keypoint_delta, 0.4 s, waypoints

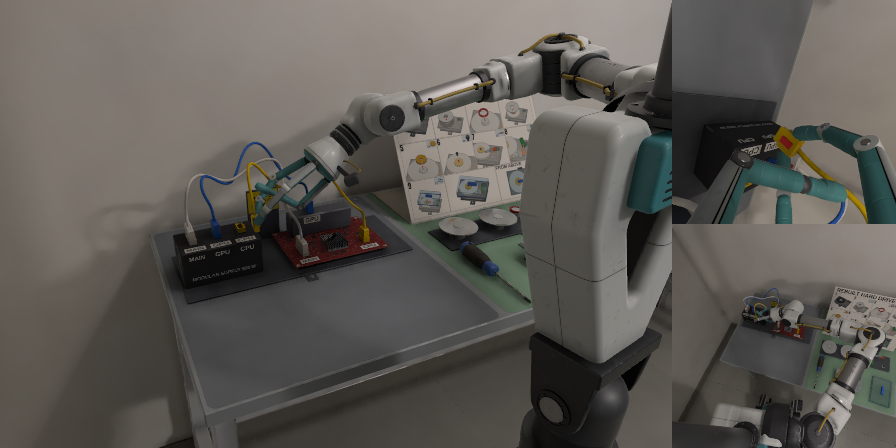R -136 462 892, -71 60 -36, -63 -77 -5, 46, tips 0 53 154, 15 9 201, -15 9 201. Base. Camera 607, 0 47 89, 100 -1 0

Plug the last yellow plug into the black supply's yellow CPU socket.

R476508551477482515507501497t500499500i485498496m515498496 B500500500
